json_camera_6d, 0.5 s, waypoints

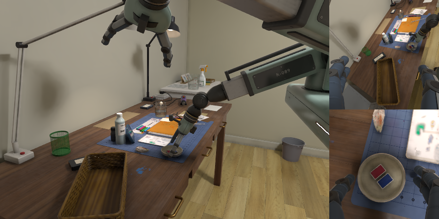R 37 166 993, -45 84 31, 17 -27 95, 113, tips 0 -65 146, 12 64 147, -12 64 147. L -61 -140 524, -27 37 89, 92 37 13, 126, tips 0 75 145, 12 -74 147, -12 -74 147. Camera 462, 1 -96 -27
{"right": {"position": [0.037, 0.166, 0.993], "rotation": [-0.879, -0.476, 0.020, 0.166, -0.266, 0.950], "gripper": 0.113, "thumb": [0.000, -0.065, 0.146], "index": [0.012, 0.064, 0.147], "middle": [-0.012, 0.064, 0.147]}, "left": {"position": [-0.061, -0.140, 0.524], "rotation": [0.282, -0.851, 0.443, 0.920, 0.371, 0.128], "gripper": 0.126, "thumb": [0.000, 0.075, 0.145], "index": [0.012, -0.074, 0.147], "middle": [-0.012, -0.074, 0.147]}}

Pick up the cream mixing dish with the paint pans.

{"right": {"position": [0.037, 0.182, 0.998], "rotation": [-0.879, -0.476, 0.020, 0.166, -0.266, 0.950], "gripper": 0.113, "thumb": [0.000, -0.066, 0.146], "index": [0.012, 0.065, 0.147], "middle": [-0.012, 0.065, 0.147]}, "left": {"position": [-0.061, -0.140, 0.524], "rotation": [0.282, -0.851, 0.443, 0.920, 0.371, 0.127], "gripper": 0.126, "thumb": [0.000, 0.075, 0.145], "index": [0.012, -0.074, 0.147], "middle": [-0.012, -0.074, 0.147]}}
